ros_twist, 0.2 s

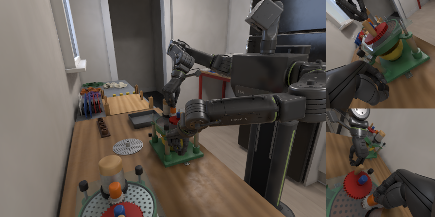R 502 -116 224, 0 0 -100, 96 26 0, 0, tips 12 35 104, 19 41 105, 5 41 104, -8 35 48, -18 34 44. L 584 43 110, -1 -1 -100, -2 100 -1, 12, tips 13 -26 104, 20 -50 105, 5 -52 105, -8 -36 47, -18 -36 43. Base. Camera 917 503 480, -48 -81 -34, -85 52 -5

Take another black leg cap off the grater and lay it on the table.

right_twist: {linear: {x: 0.000, y: 0.000, z: 0.000}, angular: {x: 0.00, y: 0.00, z: 0.00}}
right_gripper: {position: 0.000}
right_thumb: {thumb_x: 0.000, thumb_y: 0.000, thumb_z: 0.000}
right_index: {index_x: 0.000, index_y: 0.000, index_z: 0.000}
right_middle: {middle_x: 0.000, middle_y: 0.000, middle_z: 0.000}
right_ring: {ring_x: 0.000, ring_y: 0.000, ring_z: 0.000}
right_little: {little_x: 0.000, little_y: 0.000, little_z: 0.000}
left_twist: {linear: {x: 0.013, y: -0.002, z: -0.204}, angular: {x: 0.01, y: 0.00, z: 0.19}}
left_gripper: {position: 0.000}
left_thumb: {thumb_x: 0.000, thumb_y: 0.000, thumb_z: 0.000}
left_index: {index_x: 0.000, index_y: 0.000, index_z: 0.000}
left_middle: {middle_x: 0.000, middle_y: 0.000, middle_z: 0.000}
left_ring: {ring_x: 0.000, ring_y: 0.000, ring_z: 0.000}
left_little: {little_x: 0.000, little_y: 0.000, little_z: 0.000}
cmd_vel: {linear: {x: 0.000, y: 0.000}, angular: {z: 0.00}}
